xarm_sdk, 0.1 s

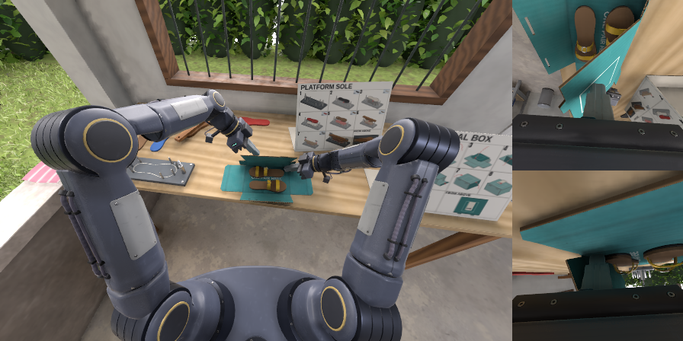R 562 -141 17, 32 74 -60, -92 39 0, 0. L 514 -1 168, -2 -59 -81, 100 -5 1, 0. Base. Head 0 51. Camera 47 0 633, 63 0 -77, 0 -100 0
right.set_servo_cartesian([561.9, -140.6, 17.5, -179.6, 53.4, -112.7])
right.set_gripper_position(0)
left.set_servo_cartesian([513.8, -0.6, 168.0, 179.6, 35.8, 87.0])
left.set_gripper_position(0)
base.move(0.0, 0.0, 0.0)
head.move(-0.2, 50.6)

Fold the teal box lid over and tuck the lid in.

right.set_servo_cartesian([562.3, -141.3, 7.5, -180.0, 51.9, -113.0])
right.set_gripper_position(1)
left.set_servo_cartesian([494.6, -9.6, 155.1, 180.0, 29.4, 87.2])
left.set_gripper_position(4)
base.move(0.0, 0.1, 0.0)
head.move(-0.4, 50.6)
